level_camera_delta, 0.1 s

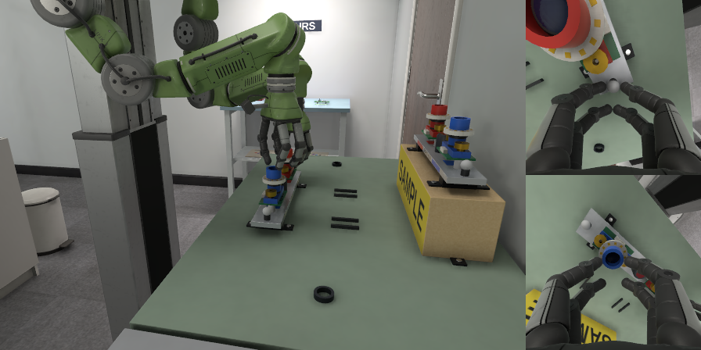R 36 229 766, -1 100 -1, -49 0 87, 30, tips 19 -23 146, 18 24 146, -18 20 146, -18 -20 146. L 83 305 1009, 0 100 2, -79 -1 62, 19, tips 19 17 147, 18 -18 146, -18 -9 143, -18 8 143. Base. Camera 366, -1 33 95, 100 2 0

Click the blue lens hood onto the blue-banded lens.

R500497499500500500492t500504500i500495500m500496500r500505500 L500492500500500500504t500502500i500497500m500496501r500505501 B500500500
